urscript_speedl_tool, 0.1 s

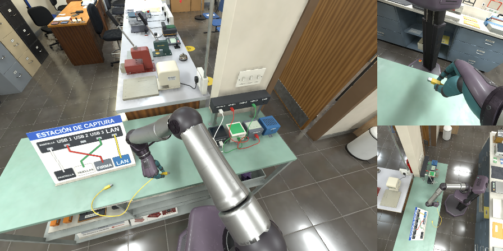R -131 758 308, 40 91 7, 16 0 -99, 1, tips 16 35 125, 16 58 126, 6 45 63, -10 42 56, -22 42 51. Base. Camera 1685, 0 77 64, 100 0 0

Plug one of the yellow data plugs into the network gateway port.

speedl(in_tool([0.000, 0.000, 0.000, 0.00, 0.00, 0.00]), a=5)
rq_move(255)
set_thumb([0.000, 0.000, 0.000])
set_index([0.000, 0.000, 0.000])
set_middle([0.000, 0.000, 0.000])
set_ring([0.000, 0.000, 0.000])
set_little([0.000, 0.000, 0.000])
set_base([0.125, -0.283, 0.00])
